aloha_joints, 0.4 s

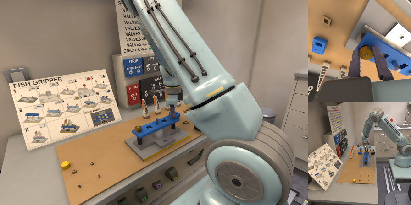R joints -12 37 -49 120 28 49 60, 449 -181 105, -1 0 -100, -68 73 0, 25. Torso joints 515. Base. Camera -29 252 410, 76 -53 -37, -59 -80 -6
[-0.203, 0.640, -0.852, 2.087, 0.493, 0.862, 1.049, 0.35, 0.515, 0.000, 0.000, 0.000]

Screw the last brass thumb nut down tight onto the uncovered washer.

[-0.357, 0.779, -1.129, 2.116, 0.668, 1.038, 1.726, 0.26, 0.516, 0.000, 0.000, 0.000]
